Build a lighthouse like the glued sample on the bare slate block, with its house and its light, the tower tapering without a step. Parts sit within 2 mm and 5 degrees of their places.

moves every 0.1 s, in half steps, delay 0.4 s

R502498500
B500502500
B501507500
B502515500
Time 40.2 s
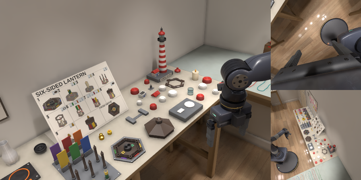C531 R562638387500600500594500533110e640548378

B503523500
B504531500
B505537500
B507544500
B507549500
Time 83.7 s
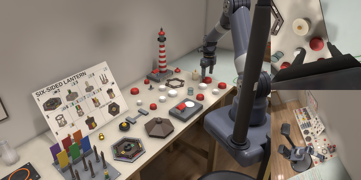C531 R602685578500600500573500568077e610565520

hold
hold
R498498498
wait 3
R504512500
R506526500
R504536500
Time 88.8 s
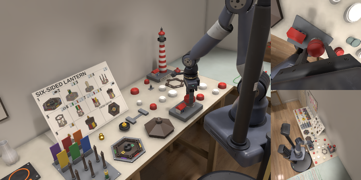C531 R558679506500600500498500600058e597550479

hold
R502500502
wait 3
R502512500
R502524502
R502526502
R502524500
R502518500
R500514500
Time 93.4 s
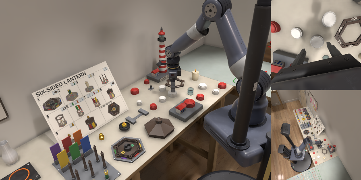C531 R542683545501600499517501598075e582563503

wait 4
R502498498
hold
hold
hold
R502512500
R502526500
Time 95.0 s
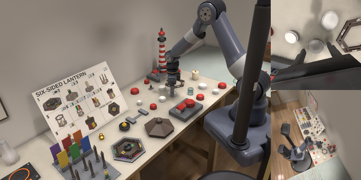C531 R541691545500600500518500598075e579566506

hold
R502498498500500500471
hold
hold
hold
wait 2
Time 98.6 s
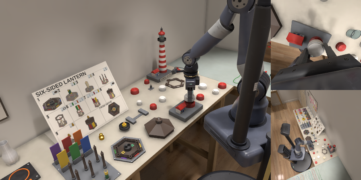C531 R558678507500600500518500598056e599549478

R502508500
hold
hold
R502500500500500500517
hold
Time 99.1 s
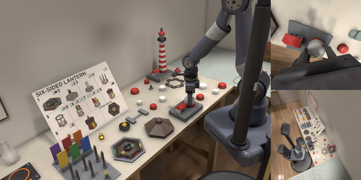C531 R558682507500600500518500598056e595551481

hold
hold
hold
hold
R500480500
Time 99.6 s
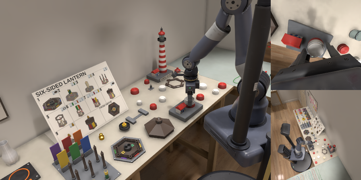C531 R559682507500600500518500598073e594551481

R496460504
R474448520
R451450538
R429466555
R419486562
R413498565
R413504563
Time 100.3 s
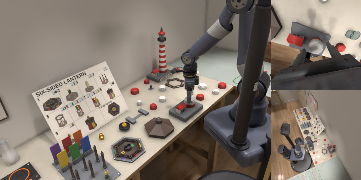C531 R556675508500600500518500598073e598549479

R415508563
R415512563
R413514563
R415516563
R415516563
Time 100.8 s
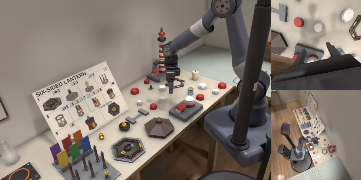C531 R534671525500600499519501598073e585556488

R415518563
R415518563
R417520562
R419524560
R425526556
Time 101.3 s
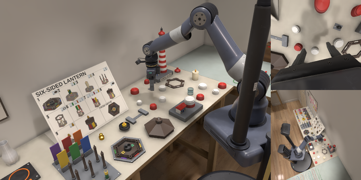C531 R510675542501600499519501598073e568570501

R449526540
R472524522
R489512507
hold
hold
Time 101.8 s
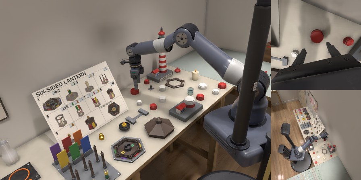C531 R488682558501600499519501598073e553595512

hold
hold
hold
hold
R504496498
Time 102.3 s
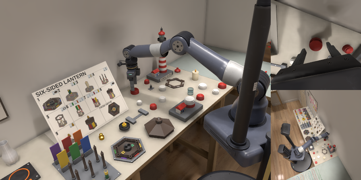C531 R484686561500600500519500598073e550602514

hold
R502498498
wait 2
R504512498
R504526498
R502534498
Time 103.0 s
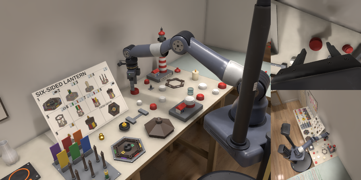C531 R484685561500600500519500598073e550601514

R502532498
R502524498
R502514498
R502504500
hold
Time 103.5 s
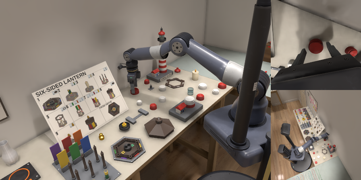C531 R484691561500600500519500598073e549603514

hold
R502498498
R502498498500500500471
hold
hold
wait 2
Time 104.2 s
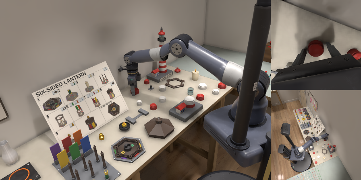C531 R484695561500600500519500598073e549605515

hold
R502494498
R504480498
R508464495
R532452478
R557450458
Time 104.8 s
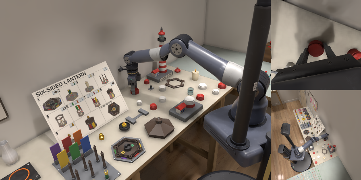C531 R484695561500600499519500598054e549605515

R575452446
R583462440
R587466437
R587470437
R589472435
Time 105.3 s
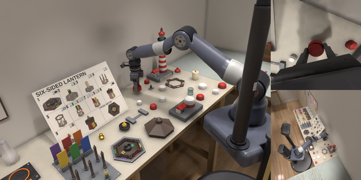C531 R490686556500600500519500598054e554592511

R589474435
R589474435
R587476437
R587476437
R589478437
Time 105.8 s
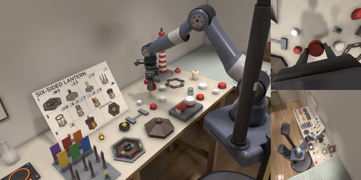C531 R513677540500600500519500598054e569569500

R591480435
R589482437
R587486437
R581492442
R557504460
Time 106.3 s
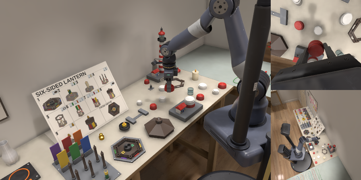C531 R536671523500600500518500598054e587554486

R530514480
R513512493
hold
hold
hold
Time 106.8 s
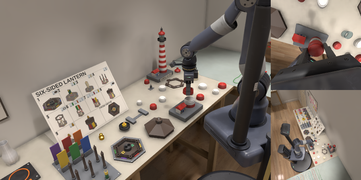C531 R557668507500600500518500598054e605548474

hold
hold
R500500500
R500502500
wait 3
R502512500
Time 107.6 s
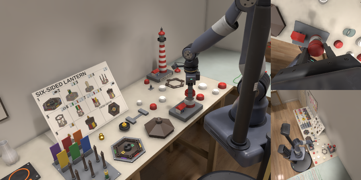C531 R558670507500600500518500598054e604548474

R500524500
R500526500
R502522500
R502518500
R502514500
R502510500
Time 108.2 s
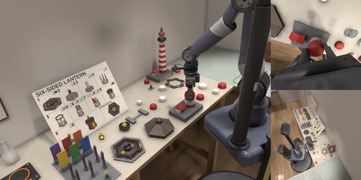C531 R558674507500600499518501598054e602548476

R502506500
hold
hold
R500502500500500500517
hold
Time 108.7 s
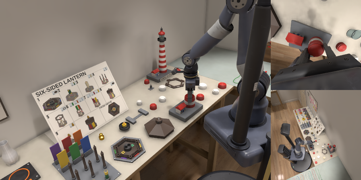C531 R558678507500600499518501598054e598550479

hold
hold
R502498500
hold
hold
hold
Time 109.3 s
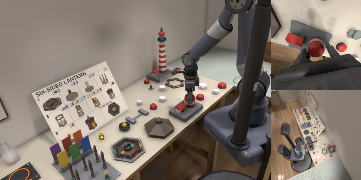C531 R558678507500600499518501598071e598550479

R502482500
R504464504
R513450519500508502500
R525446538500518500500
R537460559500528500500
R546480576500532500500
R550498582500534500500
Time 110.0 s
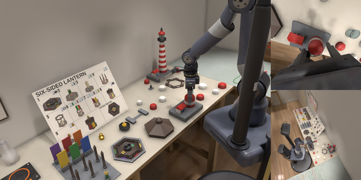C531 R558674507500600500518500598071e601549477

R548508580502534498500
R546514576502534498500
R546516576500534500500
R546520576500534500500
R548524576502534498500
